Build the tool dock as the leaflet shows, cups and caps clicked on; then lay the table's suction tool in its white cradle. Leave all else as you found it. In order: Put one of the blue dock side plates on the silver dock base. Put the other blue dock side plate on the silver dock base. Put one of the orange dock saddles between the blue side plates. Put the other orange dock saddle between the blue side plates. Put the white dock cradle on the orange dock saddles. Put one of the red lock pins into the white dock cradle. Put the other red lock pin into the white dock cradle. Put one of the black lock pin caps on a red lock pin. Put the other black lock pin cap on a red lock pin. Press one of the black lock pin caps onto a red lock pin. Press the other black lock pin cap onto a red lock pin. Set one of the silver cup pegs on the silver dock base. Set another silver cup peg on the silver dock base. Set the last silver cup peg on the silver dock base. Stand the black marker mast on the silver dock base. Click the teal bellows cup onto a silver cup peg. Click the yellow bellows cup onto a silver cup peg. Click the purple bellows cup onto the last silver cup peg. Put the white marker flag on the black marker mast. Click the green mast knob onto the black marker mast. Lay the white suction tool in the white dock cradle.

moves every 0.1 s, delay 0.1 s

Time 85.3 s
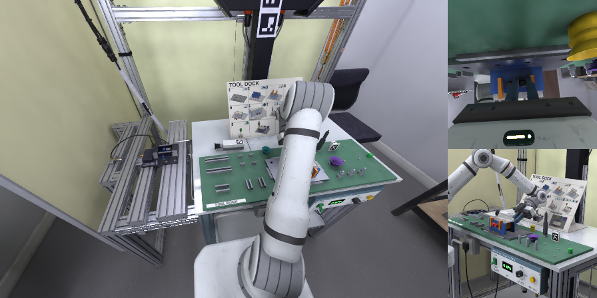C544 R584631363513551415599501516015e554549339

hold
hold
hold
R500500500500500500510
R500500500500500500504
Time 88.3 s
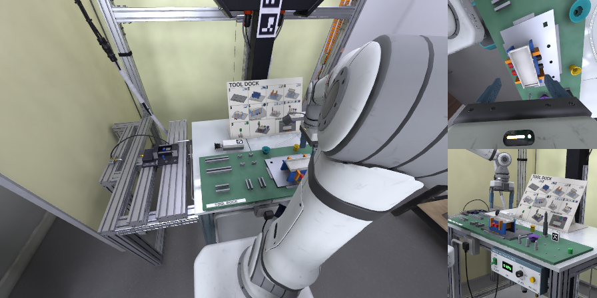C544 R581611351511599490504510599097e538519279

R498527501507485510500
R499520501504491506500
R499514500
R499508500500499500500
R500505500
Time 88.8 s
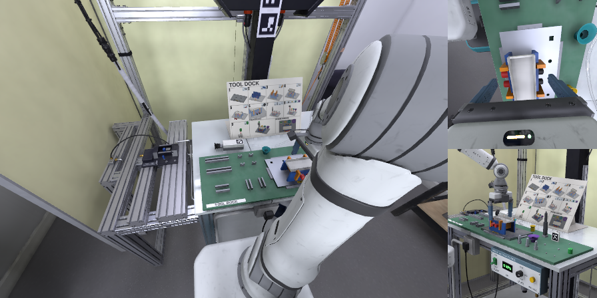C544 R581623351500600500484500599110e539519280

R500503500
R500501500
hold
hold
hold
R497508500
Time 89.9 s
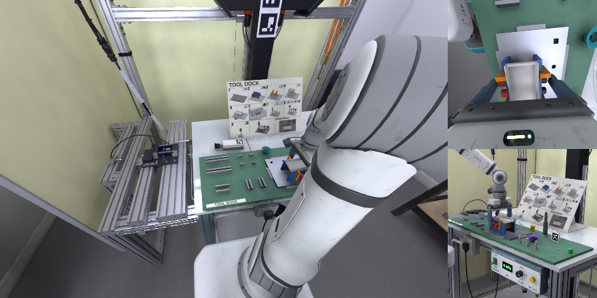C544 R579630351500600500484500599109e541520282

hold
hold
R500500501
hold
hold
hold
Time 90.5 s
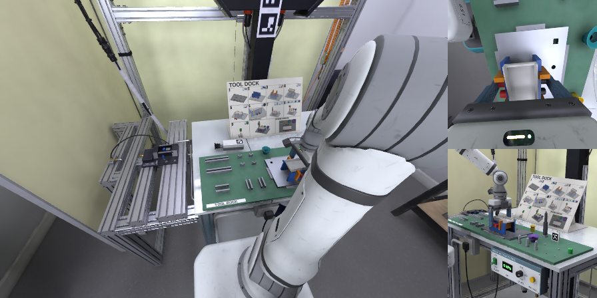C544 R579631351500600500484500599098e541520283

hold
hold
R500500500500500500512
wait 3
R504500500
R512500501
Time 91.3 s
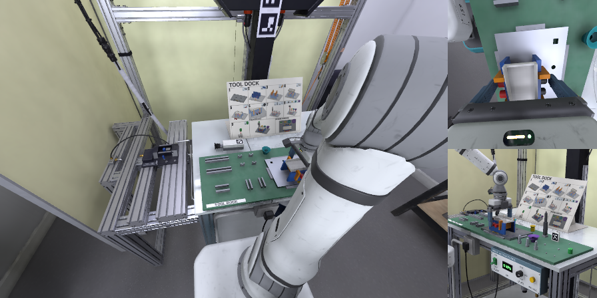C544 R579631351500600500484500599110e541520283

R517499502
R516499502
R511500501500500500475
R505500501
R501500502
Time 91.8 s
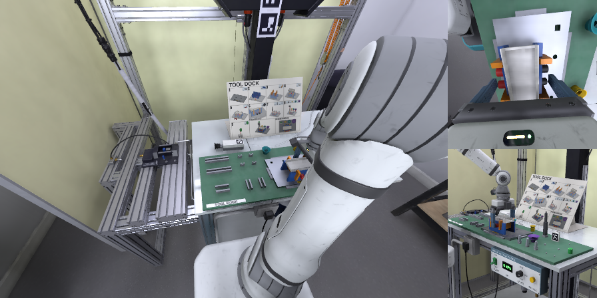C544 R586631352500600500484500599110e544521286

hold
hold
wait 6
R500500500500500500510
hold
hold
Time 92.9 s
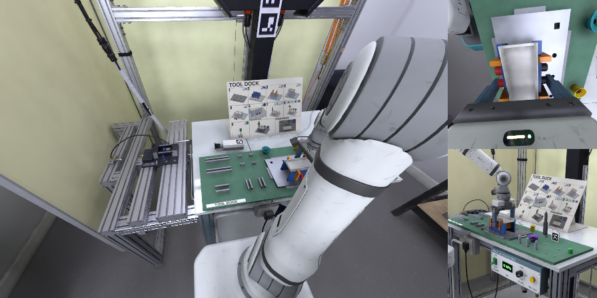C544 R586630352500600500484500599098e544521286

hold
hold
hold
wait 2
R500487500
R500474500500501500500
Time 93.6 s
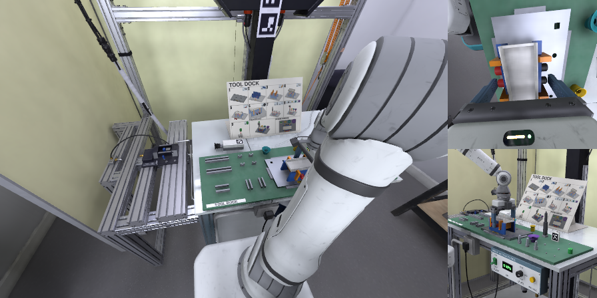C544 R586630352500600500484500599108e544521286

R500465499500503500500
R504466499500507500500
R522479498500515500500
R542496497500523500460
R555508497499528501460
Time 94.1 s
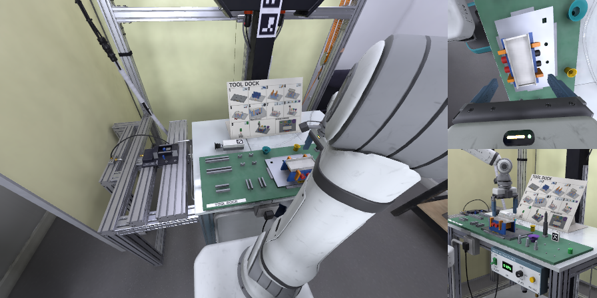C544 R592616352500600501500499600108e541520281

R558511496499529500460
R559512495500529500460
R557513496500528499460
R544516497500524499460
R528517498500519499460
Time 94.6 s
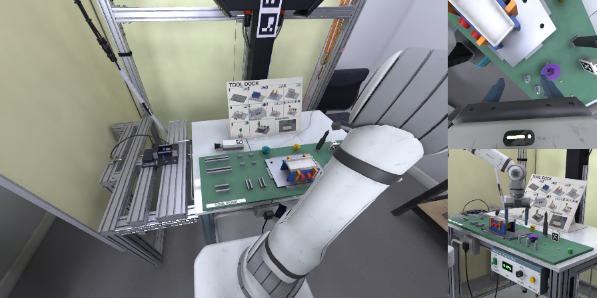C544 R622622349499600500550500587072e557524292

R514515499500513499460
R506513500500508500467
R501509500500505500500
R500506500500503500500
hold
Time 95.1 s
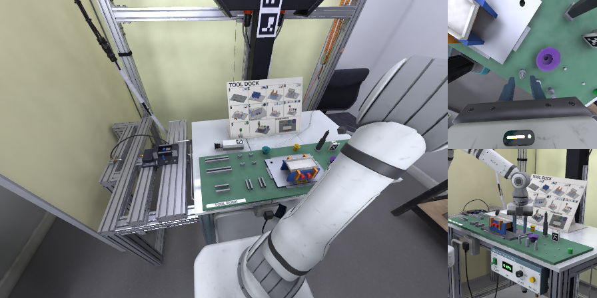C544 R627629349499600500565500576027e564527295

R500501500
hold
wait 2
R500509500
R500517500500500499500
R500519500
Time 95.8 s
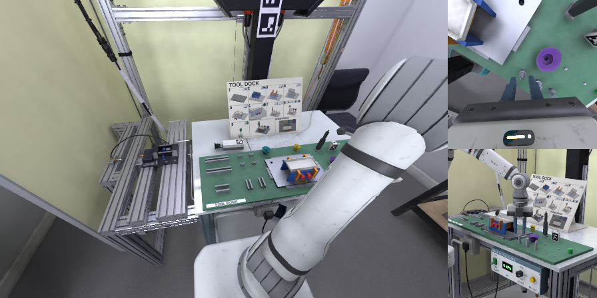C544 R627631349500600500565500576026e564527296

R500515500
R500509500
hold
hold
R500500499500500500474
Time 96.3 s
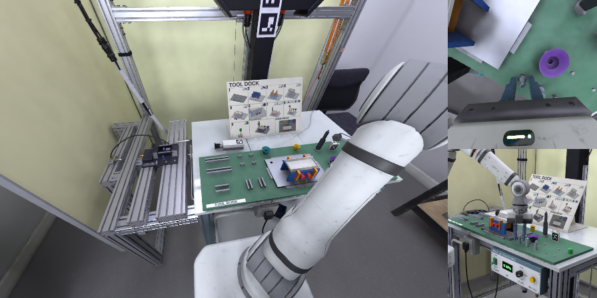C544 R627637349500600500565500576026e566528298

hold
R500500500
hold
hold
hold
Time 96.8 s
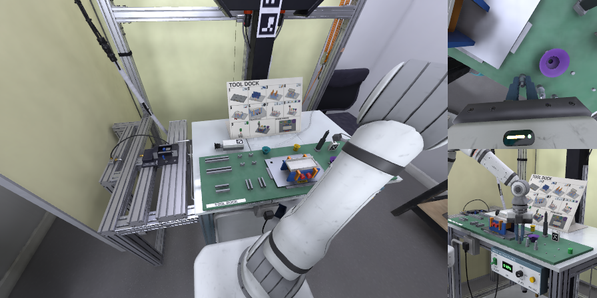C544 R627637349500600500565500576013e566528298

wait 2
R500485500
R500469500
R498454500
R494448501
R480453507
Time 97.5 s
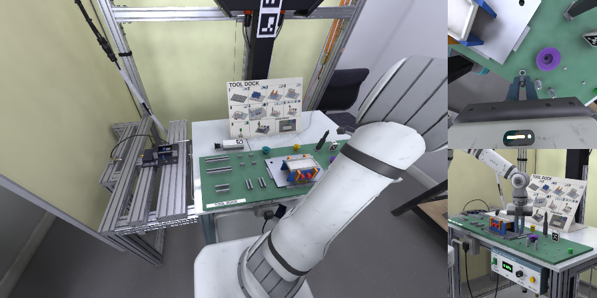C544 R627626349501600500565499576012e562526294

R464466514
R451483519
R446494520
R444499521
R444501521
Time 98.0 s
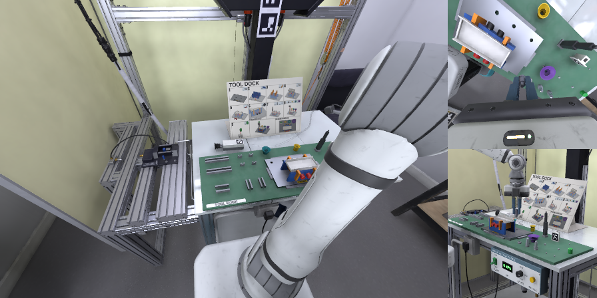C544 R608611356501600500565499576012e550522289

R444504521
R446509521
R452523519
R462535515
R477538509
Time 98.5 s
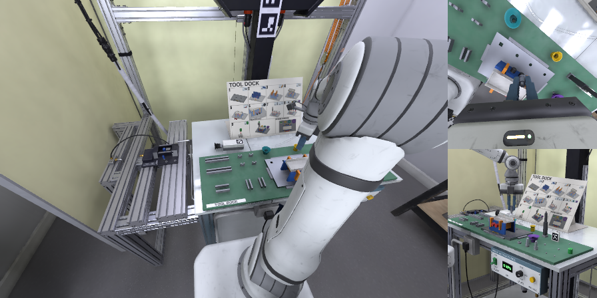C544 R579615367501600500565499576012e542521289

R489534505
R496525502
R499516500
R500509500
R500506500
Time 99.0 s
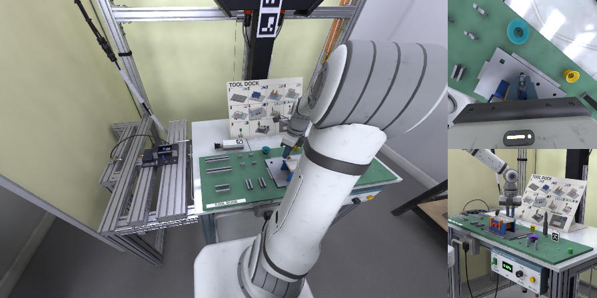C544 R573630370500600500565500576012e543523295

R500503500
hold
hold
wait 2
R500501500
R500503499
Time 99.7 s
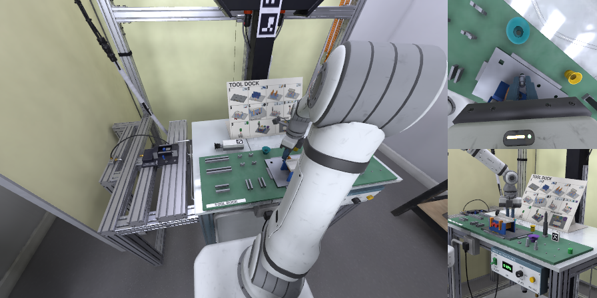C544 R573632370500600500565500576012e544523296

R500504499
R501504499
R501504500
R500505500
R499506500
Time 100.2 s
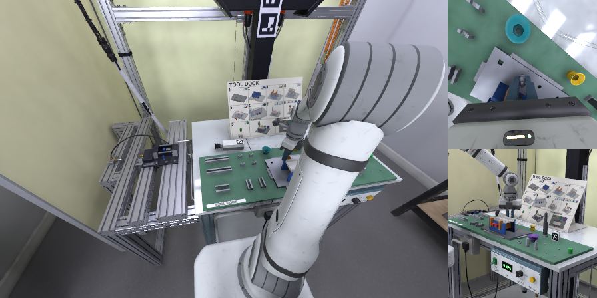C544 R573634370500600500565500576012e544523297

R500506500
R501507500
R501505500
hold
hold
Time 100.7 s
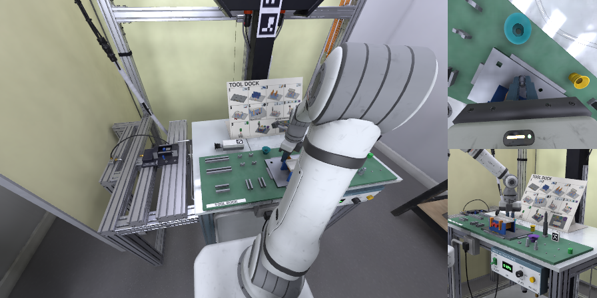C544 R573637370500600500565500576012e545524299

R500500500
hold
hold
hold
R500500500500500500510
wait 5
R500487500
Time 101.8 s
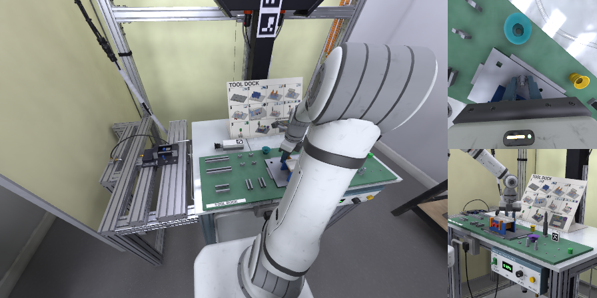C544 R573637370500600500565500576022e545524299

R501472499
R502457499500502500500
R506452498500505500500
R524460493500507500500
R544475487500507500503
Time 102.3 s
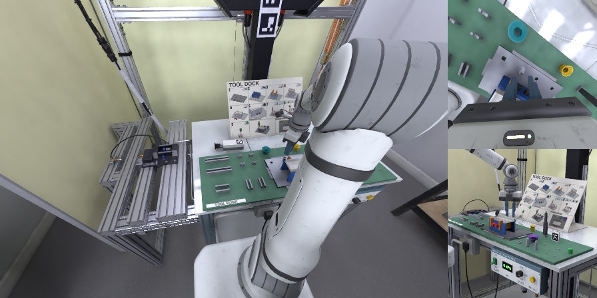C544 R574621369500600500568500573022e542521291

R557489485500507500500
R560497485499507500500
R561500484499507500500
R563501483500506500500
R563501483500506500500
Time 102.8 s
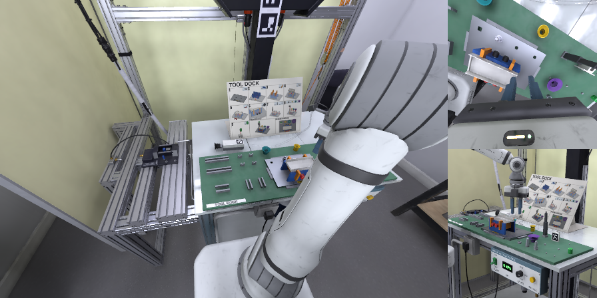C544 R602614362500600500577500564025e549522291

R562502483500507499500
R560507484500507499500
R556514485500507499500
R542525490499506499500
R525532494499506499500
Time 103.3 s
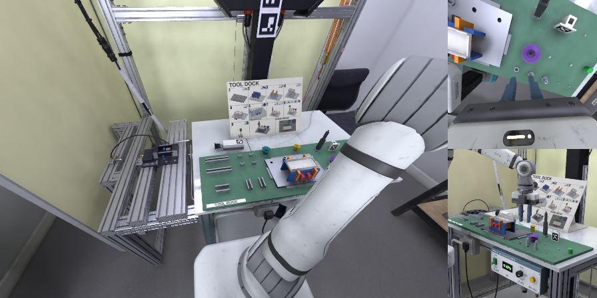C544 R633617353499600501584500554025e565527296

R510527498500504499500
R503518499
R500511500500501500500
R500507500
hold
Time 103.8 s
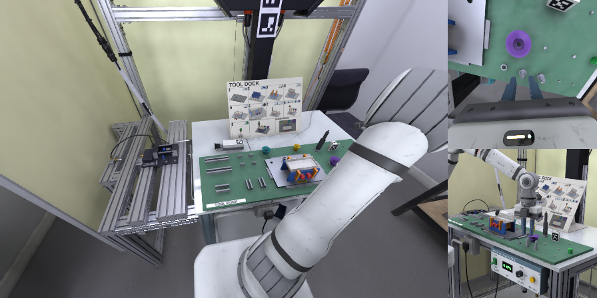C544 R640628351500600500587500549025e572531299

hold
hold
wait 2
R500509501
R501518501
R500520500
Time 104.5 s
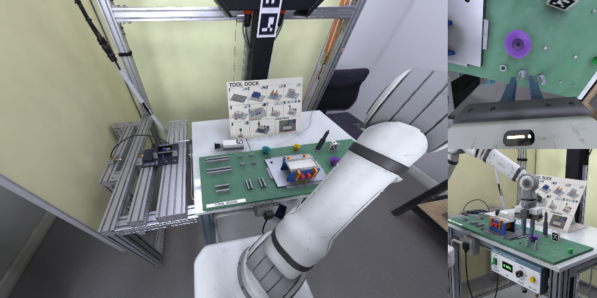C544 R640630351500600500587500549025e573532300

R500516500
R500508500
R500503500
hold
R500500500500500500475
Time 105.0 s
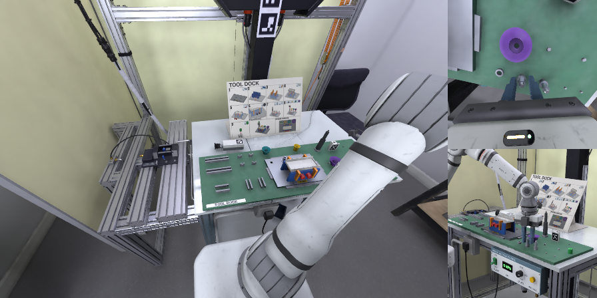C544 R640637351500600500587500549025e575533302

hold
hold
hold
hold
hold
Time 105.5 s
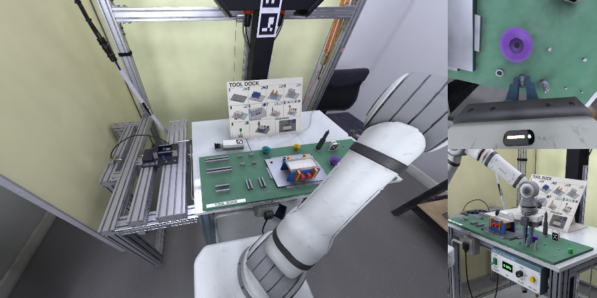C544 R640637351500600500587500549012e575533302

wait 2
R500485500
R500469500
R498454500
R494449501
R480453507
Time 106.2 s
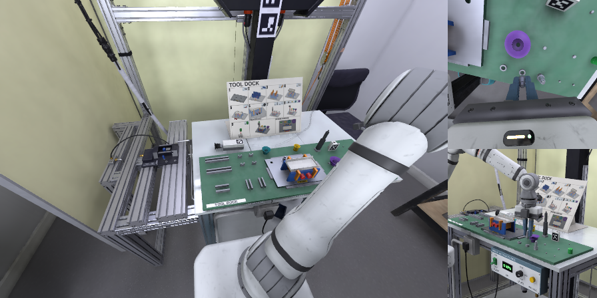C544 R640626351500600500587500549012e571531299

R463465513
R451482518
R446494520
R445500521
R444501521
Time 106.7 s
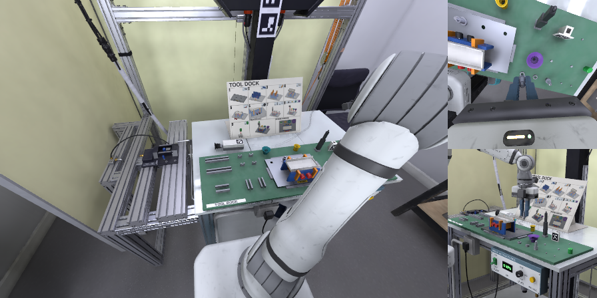C544 R621611358500600500587500549012e557525295

R444504521
R446509521
R453523518
R463535514
R478539509
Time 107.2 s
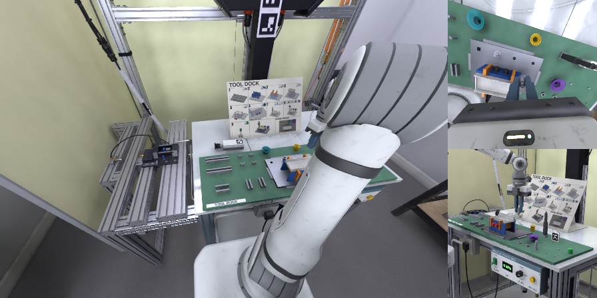C544 R592615369500600499587500549012e548523294

R490534505
R497525501
R499516500
R500509500
R500505500
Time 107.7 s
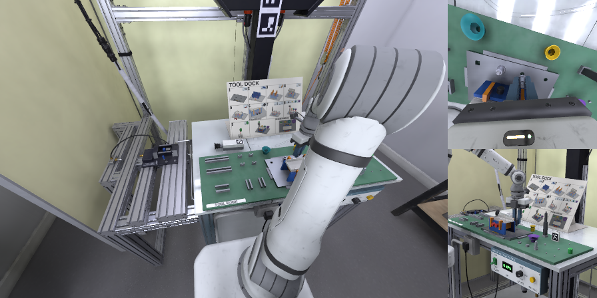C544 R586631372500600500587500549012e549525300

hold
hold
R500500500
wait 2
R500501500
R500502500
R500504500
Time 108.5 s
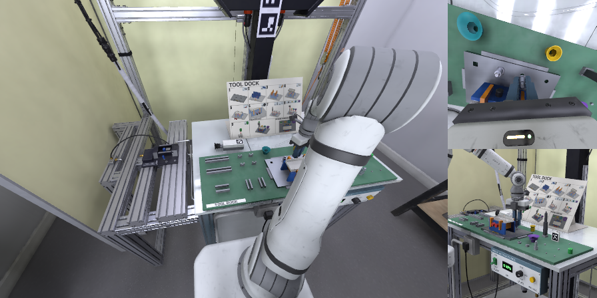C544 R586633372500600500587500549012e549525301

R500504500
R500504501
R500504501
R500505500
R500506499
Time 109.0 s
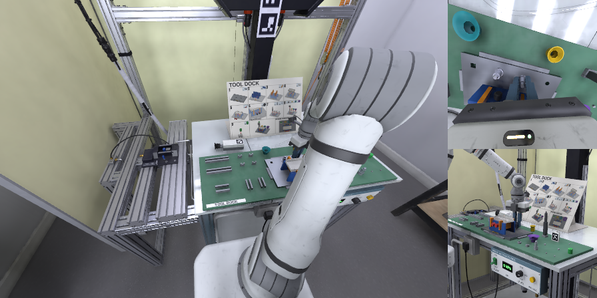C544 R586635372500600500587500549012e550525302

R500507500
R500505500
hold
hold
R500500500
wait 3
R500500500500500500510
hold
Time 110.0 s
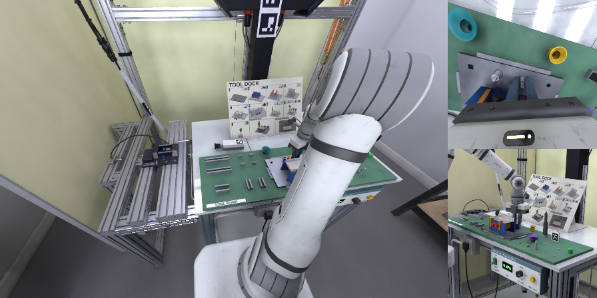C544 R586637372500600500587500549012e550526303

hold
hold
hold
hold
R500487500
R501474500
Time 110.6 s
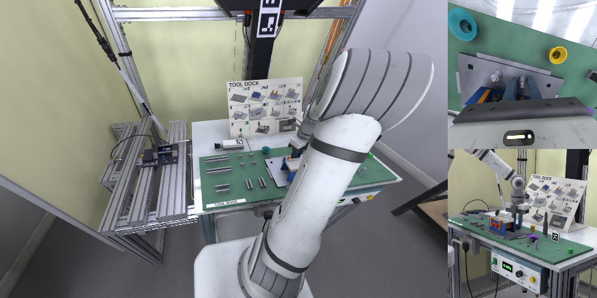C544 R586637372500600500587501549022e550526303

R503461499500501500500
R509457497500503500500
R527467492500503500500
R546483487500503500503
R557496485500504500500
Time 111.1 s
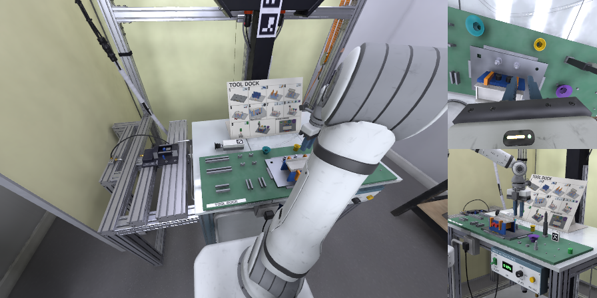C544 R594618370500600500589500546022e549523296

R559500484500504500500
R559500483499503500500
R560500483499503500500
R559501484500503499500
R559501484500504499500
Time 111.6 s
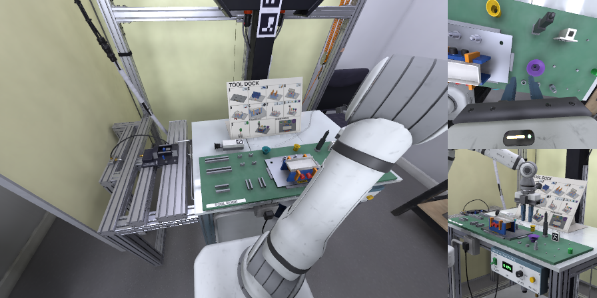C544 R625618361499600500592501540025e561527299

R559503484500504499500
R555507485500503499500
R540516489500503499500
R524523494500503499500
R511522498
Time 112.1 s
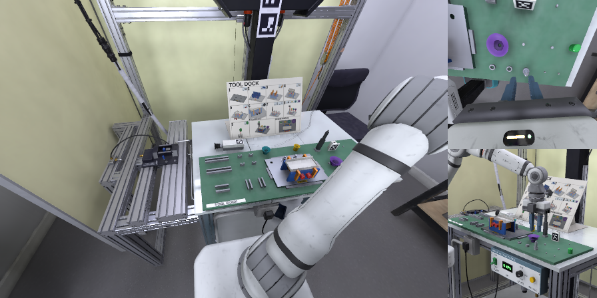C544 R651623353499600500594501534025e577535302

R504516499
R501509500
R500506500500501500500
hold
hold
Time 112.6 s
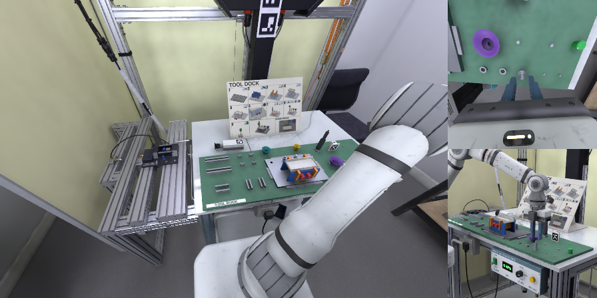C544 R653629353500600500595500533025e581537303

hold
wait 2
R500509500
R500517500
R500520500
R500515500
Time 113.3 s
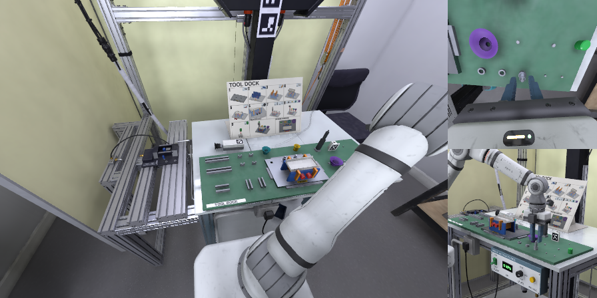C544 R653633353500600500595500532025e582538304

R500508500
R500503500
hold
R500500500500500500474
hold
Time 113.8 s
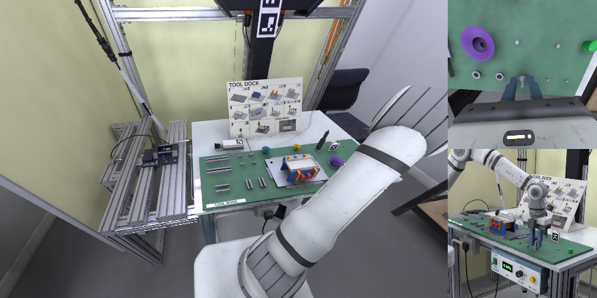C544 R653637353500600500595500532025e583539305

hold
hold
hold
hold
hold
hold
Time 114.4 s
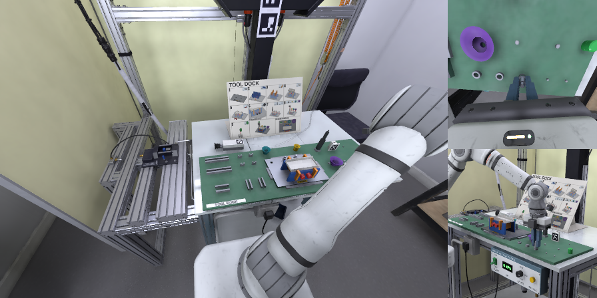C544 R653637353500600500595500532012e583539305

R500485500
R497472501
R481471507
R463480515
R450489521
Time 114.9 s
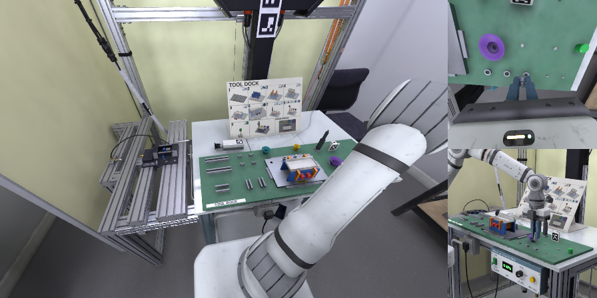C544 R648628355500600500595500532012e579536303

R445496522
R444500522
R444500523
R445500523
R447501522
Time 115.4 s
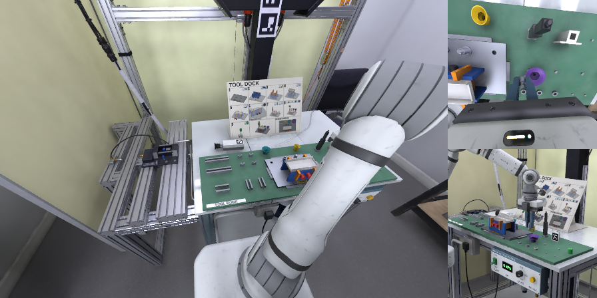C544 R619626367500600500595500532012e564529303

R457505517
R469509512
R484512507
R493512503
R499509501
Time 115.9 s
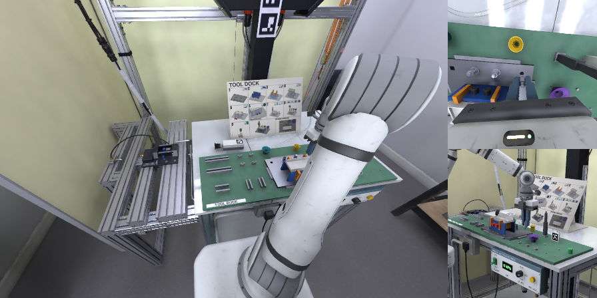C544 R602630374500600500595500532012e556528305

R500505500
R500502500
hold
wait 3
R500501500
R500502500
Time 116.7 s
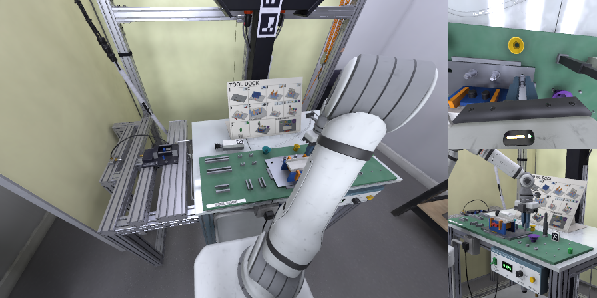C544 R602632375500600500595500532012e557528306

R500503500
R500504500
R500504500
R500505500
R500505500
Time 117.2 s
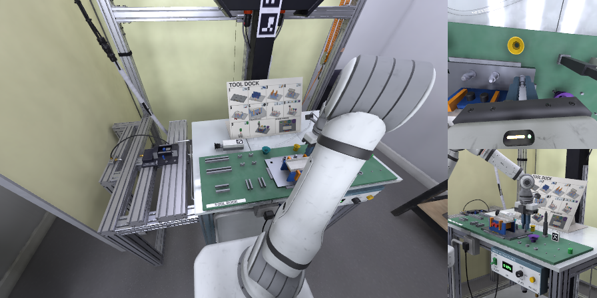C544 R602634375500600500595500532012e557529306

R500506500
R500506500
R500505500
hold
hold
R500500500
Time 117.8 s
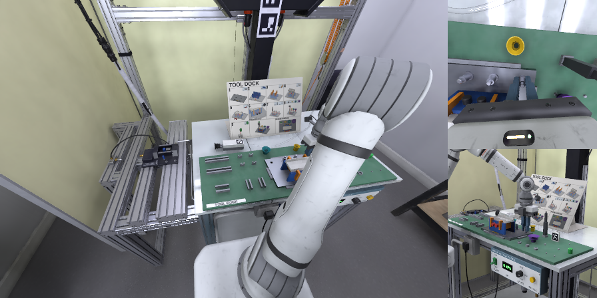C544 R602637375500600500595500532012e558529308

hold
hold
hold
R500500500500500500510
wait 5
R500488500
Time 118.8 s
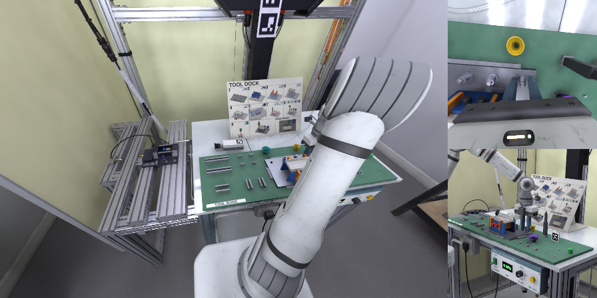C544 R602637375500600500595500532022e558529308

R500475500
R500462499500502500500
R502456501500504500500
R511453508500506500500
R522455516500507500511
